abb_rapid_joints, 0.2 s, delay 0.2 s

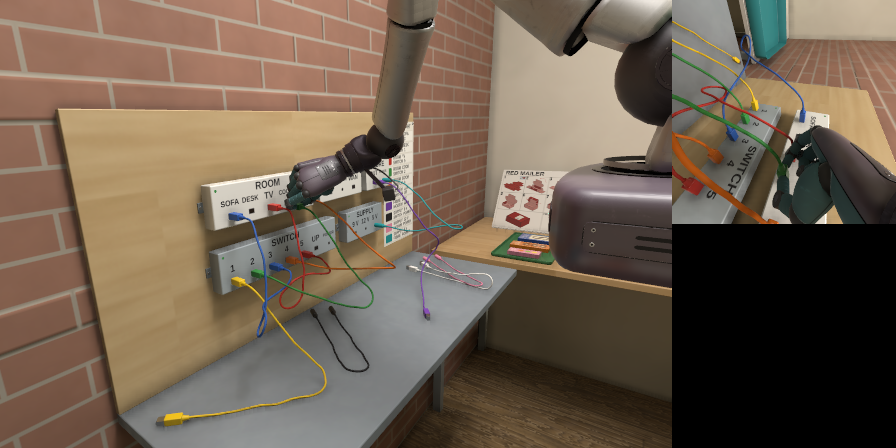R joints -2 53 -24 97 -67 -62 -24, 668 -24 1117, 80 -5 -59, 7 100 1, 3, tips 16 34 107, 19 59 109, 7 45 63, -10 43 56, -22 41 51. Torso joints 908. Base. Camera 80 568 1278, 61 -76 -24, -79 -62 -4
MoveAbsJ [-2.0,53.4,-24.3,97.0,-67.0,-62.2,-23.6], vmax, fine, tool0;
g_MoveTo 3.0;
Set_thumb [16.4,33.9,106.8];
Set_index [18.6,58.8,109.2];
Set_middle [6.6,45.1,63.0];
Set_ring [-10.1,43.4,55.8];
Set_little [-21.9,41.4,51.3];
Set_torso [908.1];
Set_base [0.0,0.0,0.0];

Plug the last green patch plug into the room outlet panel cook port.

MoveAbsJ [-0.5,54.5,-23.6,95.3,-67.2,-64.0,-22.2], vmax, fine, tool0;
g_MoveTo 0.0;
Set_thumb [19.5,58.6,88.9];
Set_index [24.5,31.6,85.9];
Set_ring [-10.2,43.6,55.5];
Set_little [-21.4,40.7,51.5];
Set_base [0.2,-0.1,0.0];
